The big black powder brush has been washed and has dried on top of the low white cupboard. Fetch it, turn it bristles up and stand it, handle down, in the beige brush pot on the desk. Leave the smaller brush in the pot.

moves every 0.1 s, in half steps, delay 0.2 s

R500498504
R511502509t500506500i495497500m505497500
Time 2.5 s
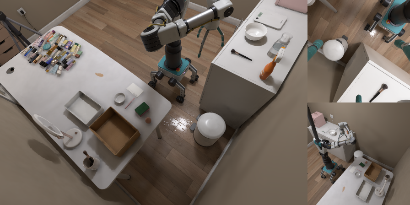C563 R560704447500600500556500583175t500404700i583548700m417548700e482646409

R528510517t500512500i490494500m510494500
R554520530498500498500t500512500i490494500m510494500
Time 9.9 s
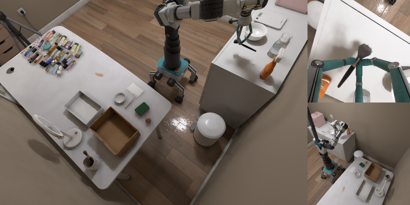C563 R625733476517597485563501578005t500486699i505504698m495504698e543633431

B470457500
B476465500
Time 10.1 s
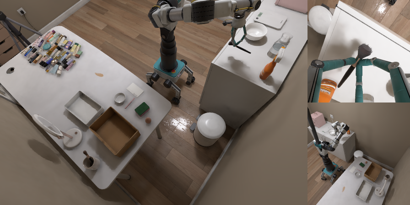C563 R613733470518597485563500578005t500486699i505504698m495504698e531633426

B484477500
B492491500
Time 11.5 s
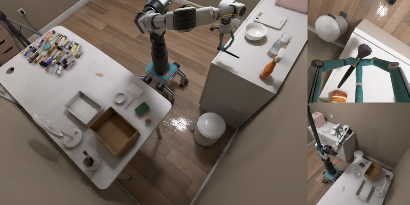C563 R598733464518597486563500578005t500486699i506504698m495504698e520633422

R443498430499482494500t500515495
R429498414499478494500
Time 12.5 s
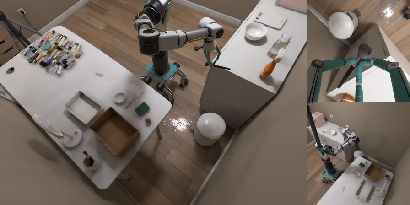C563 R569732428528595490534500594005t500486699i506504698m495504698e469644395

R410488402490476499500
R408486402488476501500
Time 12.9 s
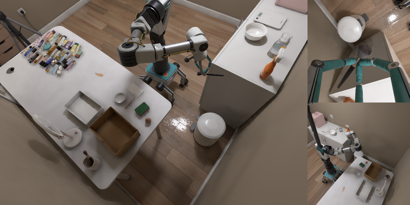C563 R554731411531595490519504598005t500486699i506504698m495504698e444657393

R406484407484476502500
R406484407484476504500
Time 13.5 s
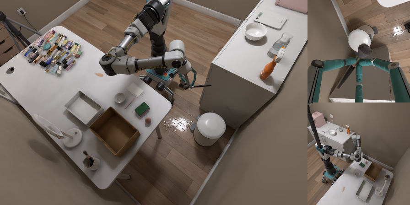C563 R532727388532594486500515599005t500486699i506504698m495504698e421674398

R403476411481480508500e452562534
R403476413479480509500e458560533
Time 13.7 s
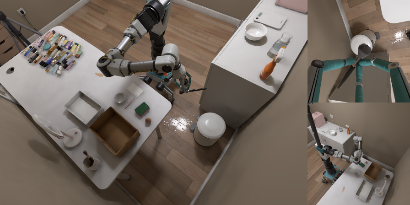C563 R521725377533593483491521597005t500486699i506504698m495504698e411683403

R401474415479480509500e462558533
R399474418479482509500e469546530
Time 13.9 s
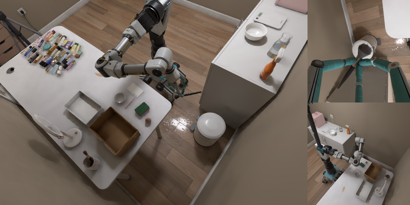C563 R513723369532592479485526595005t500486699i506504698m495504698e408688406

R399474418479482511500e473544527
R399474418477482511500e473532527
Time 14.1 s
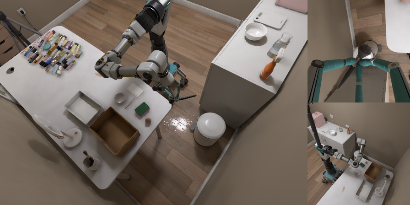C563 R506722363532592477480531593005t500486699i506504698m495504698e406690407

R400472420477482511500e471518528
R398472420475484513500e473510525
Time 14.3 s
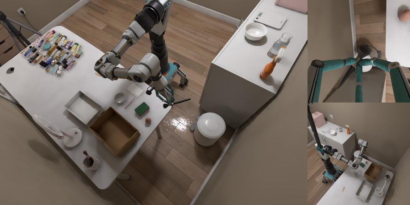C563 R495719354531591472473537589005t500486699i506504698m495504698e403696411

R398470422476484515500e477512523
R398470422474484515500e482518520
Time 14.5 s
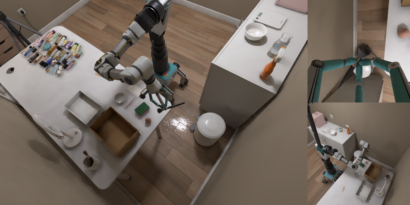C563 R487717346530590468467541585005t500486699i506504698m495504698e400696413

R396470424474484515500e486518518
R394470426474484517500e484512518
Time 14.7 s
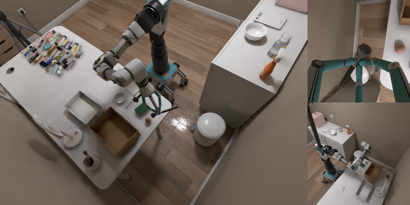C563 R478715339528589463461546580005t500486699i506504698m495504698e399698415

R395468428474486517500e486508516
R395468430472486520500e490510513
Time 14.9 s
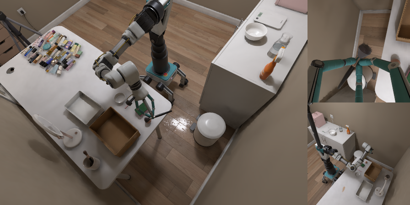C563 R469712332526587457455550574005t500486699i506504698m495504698e398699416

R395468430472486520500e491508511
R393468430472486521500e491508511
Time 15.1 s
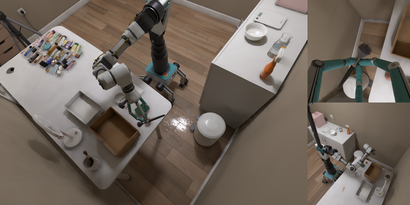C563 R462711327524585454450552570005t500486699i506504698m495504698e397699417

R391470433473488523500e491506511
R391470433471488526500e491506511
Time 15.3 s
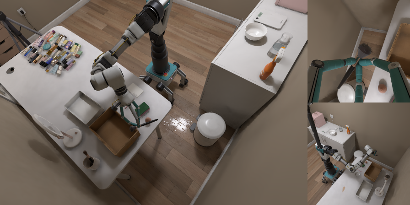C563 R453708320522583448445554563005t500486699i506504698m495504698e396700418

R389470435471488528500e493504509
R388472437471488528500e491500509
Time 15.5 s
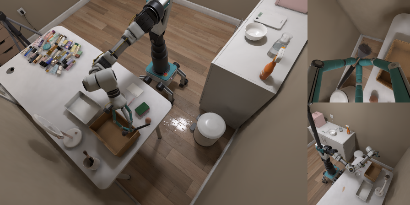C563 R441705312518579441437555555005t500486699i506504698m495504698e395701419

R388474439473490529500e493498507
R388476441474490531500e493498507
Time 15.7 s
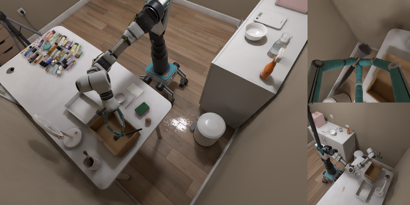C563 R431702305514575435431554548005t500486699i506504698m495504698e395701420

R386478441474490533500e496498502
R384482442474490535500e498502502
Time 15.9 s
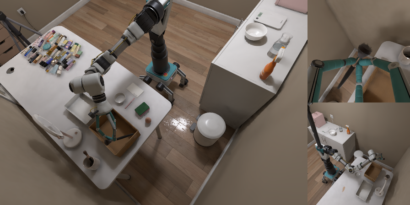C563 R421700299510571430425551541005t500486699i506504698m495504698e394700421

R382484444476490537500e498498502
R381490446479492539500e500494498
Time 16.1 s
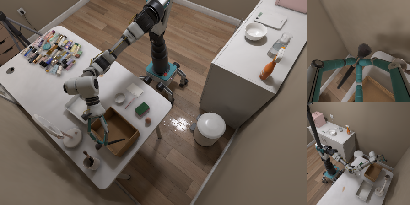C563 R411698293506566426419546535005t500486699i506504698m495504698e393700421

R381496448481492541500e501488494
R381506450485492542500e505488491
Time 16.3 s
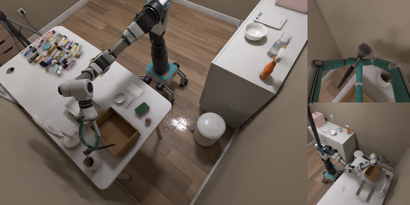C563 R400697288501562421413540529005t500486699i506504698m495504698e393700421

R383514452489492544500e510486487
R392524459495492541500
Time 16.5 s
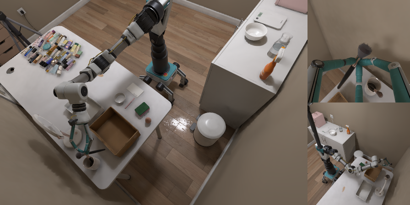C563 R389697283496558418408530525005t500486699i506504698m495504698e393699421

R407528465498492536500
R426530475501494528500
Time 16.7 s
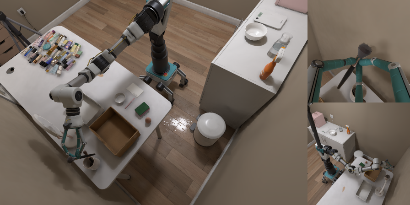C563 R379699278492555417404519522005t500486699i506504698m495504698e394697420

R446526484502496520500
R469516494503498512500
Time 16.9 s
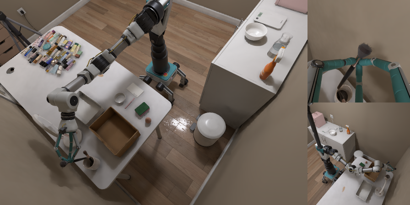C563 R373701276489554417403511520005t500486699i506504698m495504698e395696419

hold
hold
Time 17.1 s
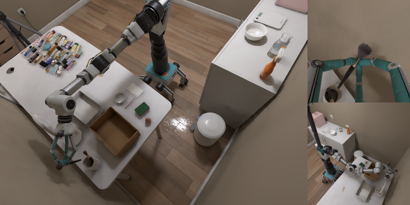C563 R366704273486554417402503518005t500486699i506504698m495504698e396694417

R502496504
hold
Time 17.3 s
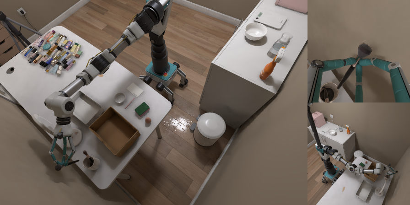C563 R365705273486554417402502518005t500486699i506504698m495504698e396694417

R502498504
R501512506
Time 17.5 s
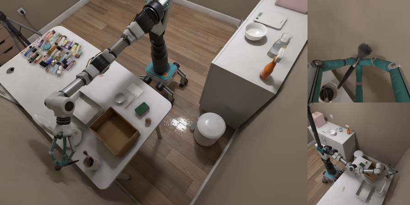C563 R365705273485554417402502518005t500486699i506504698m495504698e396694417

R501528506498500500500
R501546506496500500500
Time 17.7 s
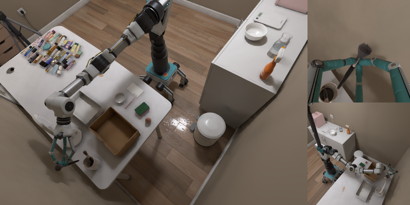C563 R365705273485554417402502518005t500486699i506504698m495504698e396694417

R501558506494500501500e499536510
R501566508e503542510
